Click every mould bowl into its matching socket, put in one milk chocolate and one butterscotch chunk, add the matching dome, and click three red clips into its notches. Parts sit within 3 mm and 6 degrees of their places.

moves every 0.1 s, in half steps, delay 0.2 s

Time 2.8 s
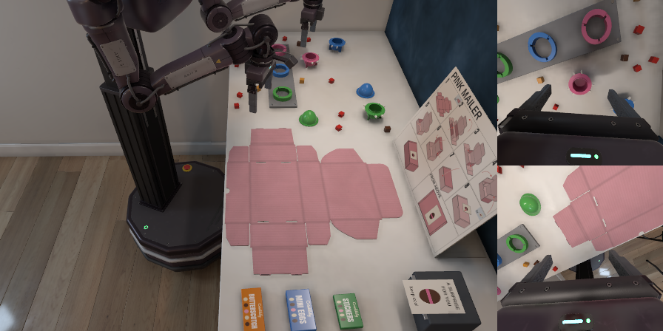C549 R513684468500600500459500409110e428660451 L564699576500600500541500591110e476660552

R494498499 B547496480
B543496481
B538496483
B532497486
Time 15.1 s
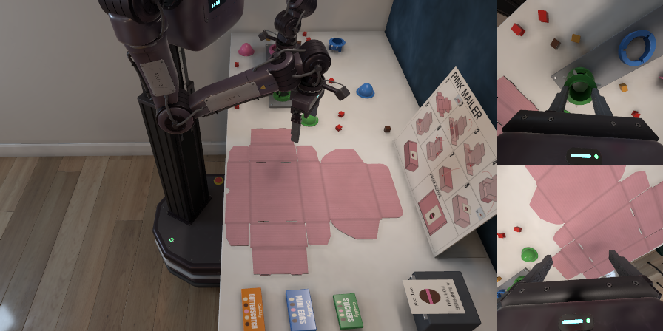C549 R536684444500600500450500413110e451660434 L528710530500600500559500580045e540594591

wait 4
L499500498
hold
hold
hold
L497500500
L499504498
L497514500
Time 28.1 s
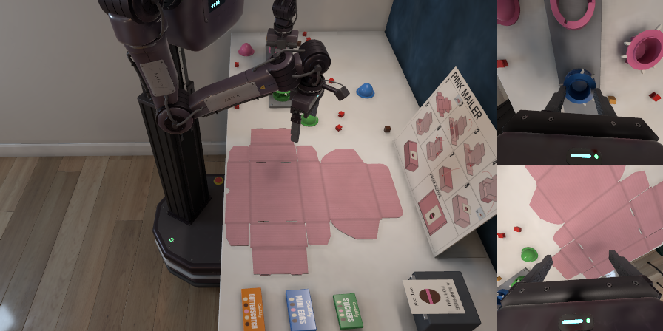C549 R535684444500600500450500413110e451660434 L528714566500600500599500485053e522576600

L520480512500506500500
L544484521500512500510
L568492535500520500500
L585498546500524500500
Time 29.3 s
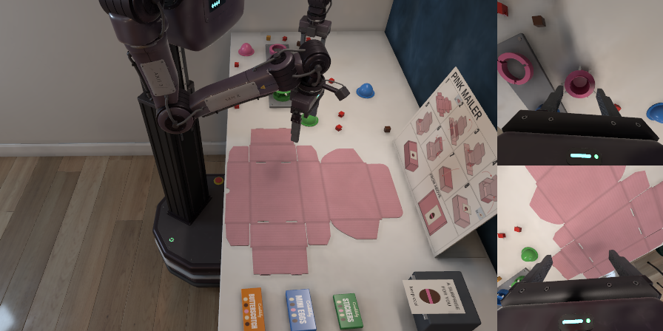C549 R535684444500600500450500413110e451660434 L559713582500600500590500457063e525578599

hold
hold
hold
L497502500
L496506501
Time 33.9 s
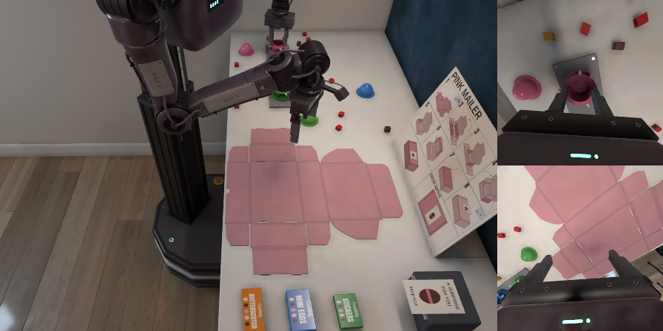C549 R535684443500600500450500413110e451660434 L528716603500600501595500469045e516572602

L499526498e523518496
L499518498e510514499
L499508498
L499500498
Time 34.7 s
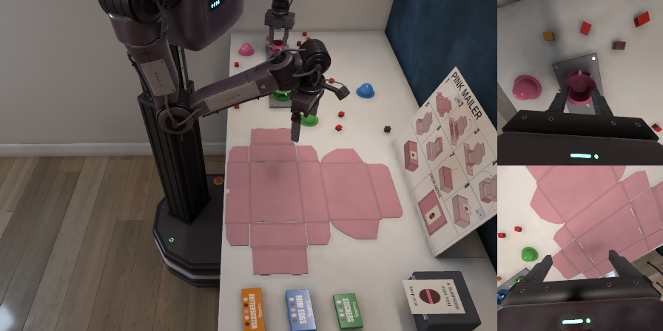C549 R536684444500600500450500413110e451660434 L528716603500600500595500469045e516571601

hold
hold
L499492498502500499510
L499492498502500499508
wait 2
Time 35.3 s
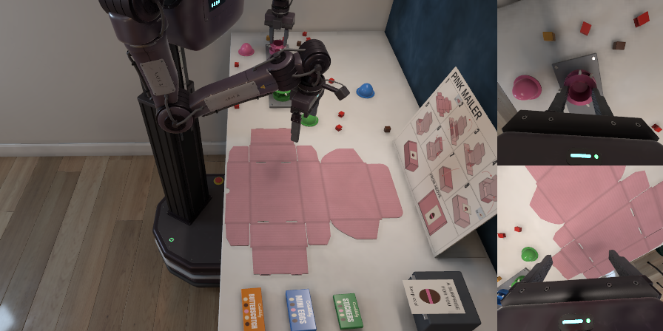C549 R535684444500600500450500413110e451660434 L528716603500600500595500469046e516571601

L497494500
L498484501
L511478509500498500500
L531480521
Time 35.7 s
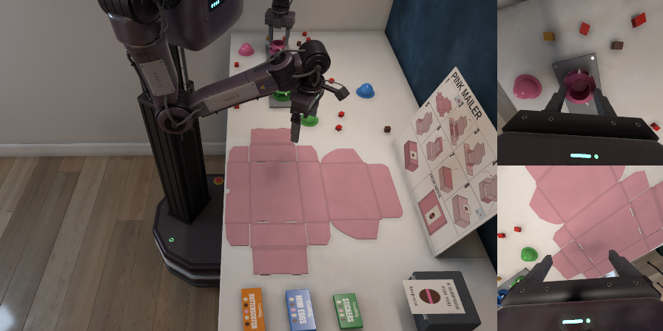C549 R535684444500600500450500413110e451660434 L528714603500600501595500469053e514569601

L554488533498496501482
L575494547498496501500
L581500547500496500500
L567504540500496500500
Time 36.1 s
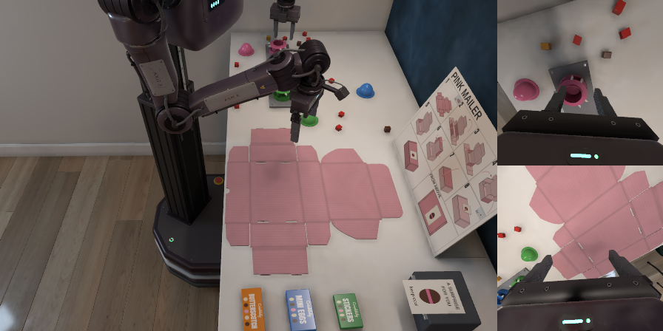C549 R535684444500600500450500413110e451660434 L537710609500600500596500471053e516569601

L543516527
L519532513502498499500
L504538502
L499528498
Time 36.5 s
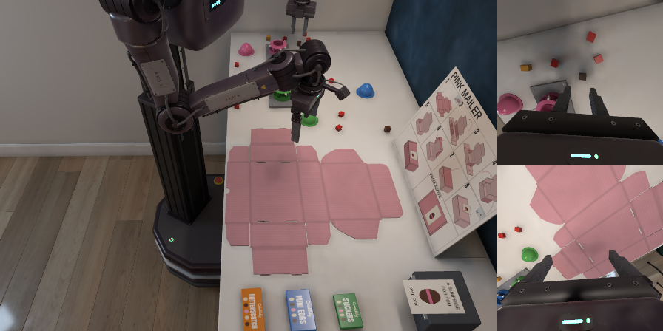C549 R536684444500600500450500413110e451660434 L550713616500600500596500473035e522576600

L497516500
hold
hold
hold
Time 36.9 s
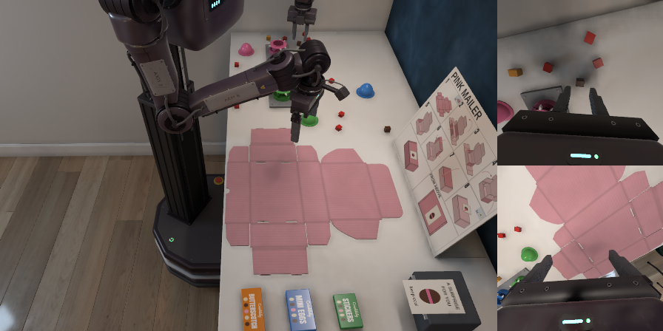C549 R535684444500600500450500413110e451660434 L551719616500600500596500473035e525579600

hold
hold
L497502500
L497506500
L497514500499502498500
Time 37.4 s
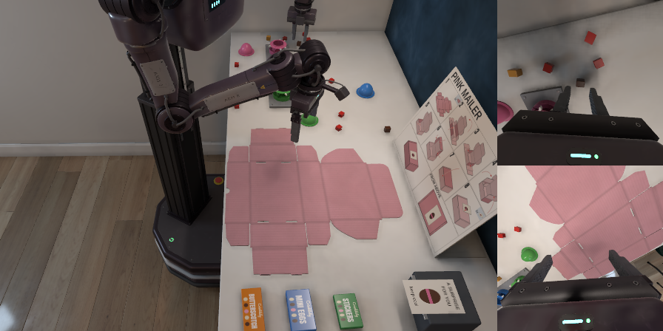C549 R535684444500600500450500413110e451660434 L551720616500600500596500473035e525579599

L497518500
L497514500500500500500
L497508500
hold
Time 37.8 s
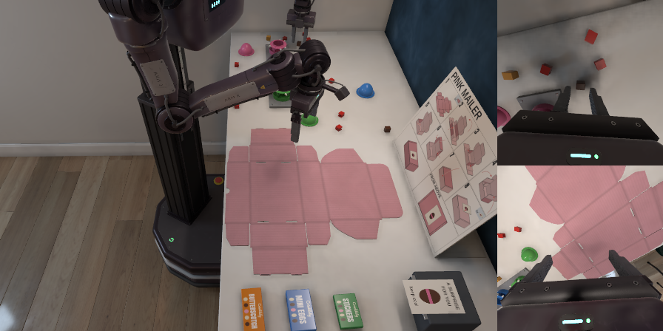C549 R535684444500600500450500413110e451660434 L551723617500600500596500473035e527582599

L497500500500500500479
hold
hold
hold
hold
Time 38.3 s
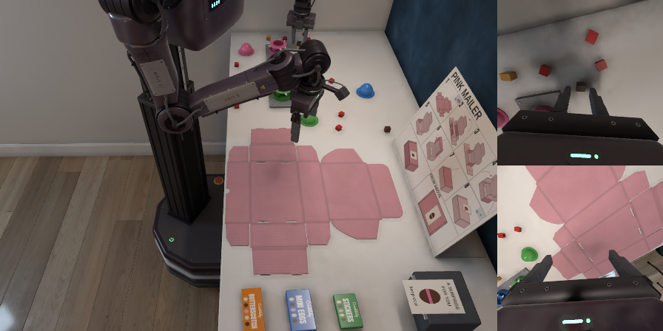C549 R535684444500600500450500413110e451660434 L550724617500600500596500473035e528583598

hold
hold
L497488497
L496472493
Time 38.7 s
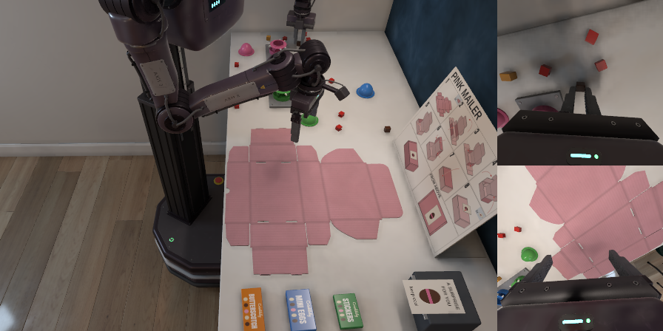C549 R535684444500600500450500413110e451660434 L551724617500600500596500473017e528583598

L488446476500496500500e456456513
L478428455500492500500e439440514
L464432426500488500500e438444510
L453448404500486500500
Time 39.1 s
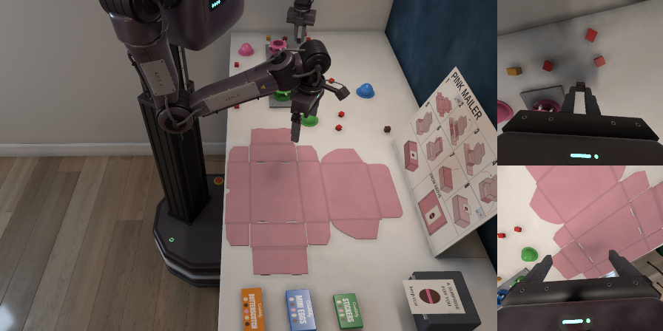C549 R536684444500600500450500413110e451660434 L548713612500600500597500476017e519574601

L450472390500484500500
L450492388500482500500
L449500386500480500500
L449500392498482501500e503516503
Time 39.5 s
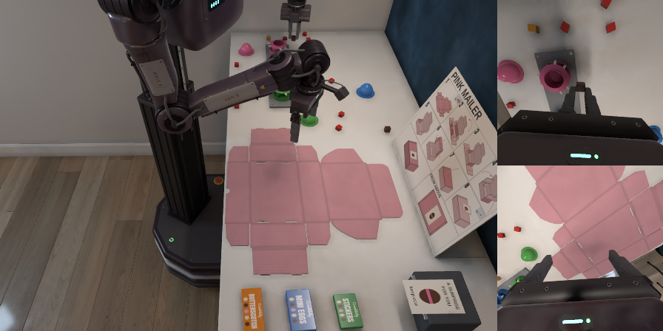C549 R535684444500600500450500413110e451660434 L538706589500600501599500488017e512567601

L457500408498486501500
L465504427499488498500
L477510457
L490514482
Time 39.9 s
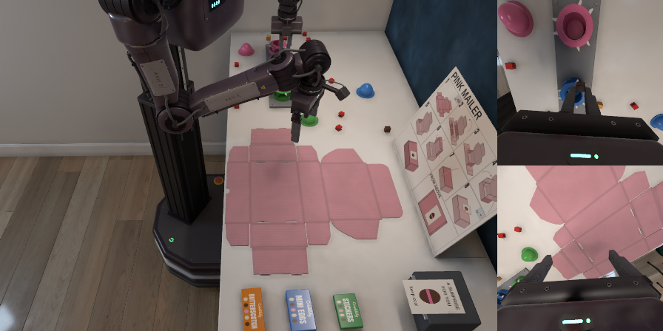C549 R535684444500600500450500413110e451660434 L530707570500600500600500499017e514570602

L496510495
hold
hold
hold
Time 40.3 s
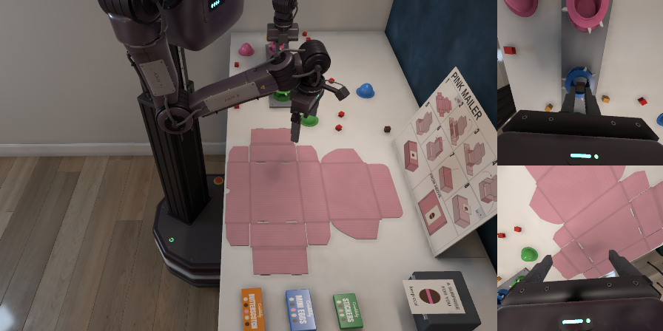C549 R536684444500600500450500413110e451660434 L528709566500600500600500500017e516573602

hold
hold
L498502501500498500500
L498504501
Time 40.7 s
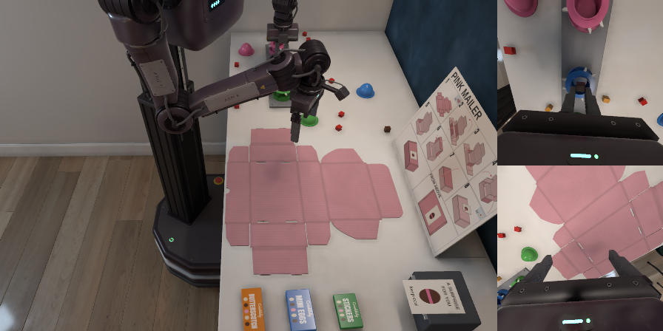C549 R535684444500600500450500413110e451660434 L528709566500600500600500500017e516573602

L499510498
L497516497
L496520498
L497524500
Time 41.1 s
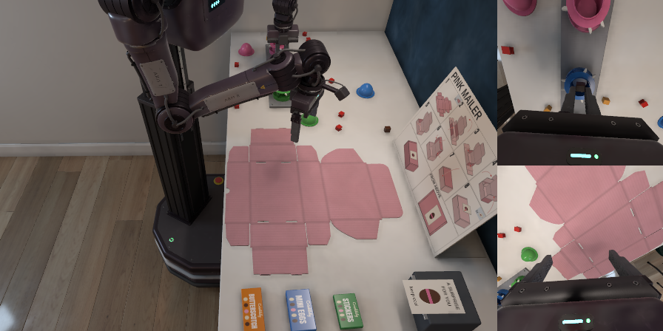C549 R535684444500600500450500413110e451660434 L528711566500600500600500501017e519575601

L497522500
L497518500
L497512500
L497506500
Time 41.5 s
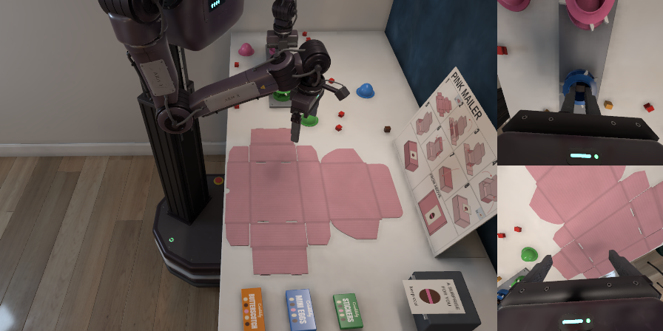C549 R535684444500600500450500413110e451660434 L528716566500600500600500501017e523578600

hold
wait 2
L499500498500500500503
hold
hold
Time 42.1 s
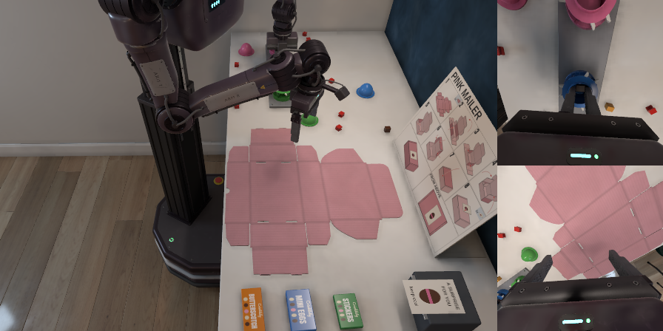C549 R535684444500600500450500413110e451660434 L528717566500600500600500501017e524579600

hold
hold
hold
L497498500500500500496
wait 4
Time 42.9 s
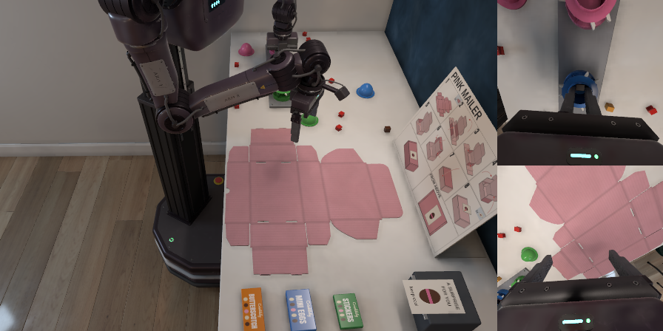C549 R535684444500600500450500413110e451660434 L528718566500600500600500501018e524579600

hold
L499492498
L499480498
L503470497500502500500
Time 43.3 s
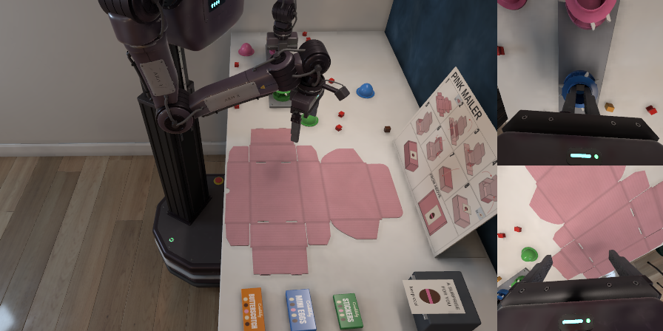C549 R536684444500600500450500413110e451660434 L528717566500600500600500501014e523579600

L512466493500506500500
L535472479500510500516
L563486463500516500500
L578498456502520499500
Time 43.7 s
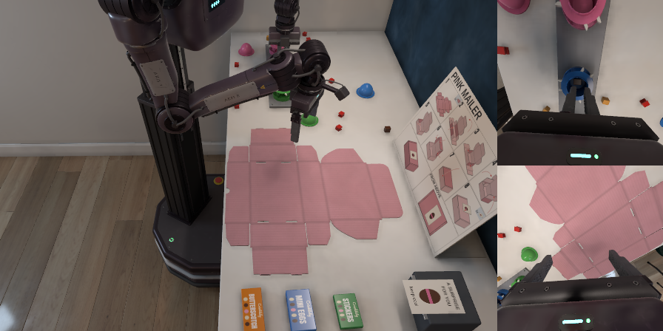C549 R535684444500600500450500413110e451660434 L532711564500600500600500497014e520575601

L575504458502522499500
L555516469500516500500
L526532484500508500500
L505538493
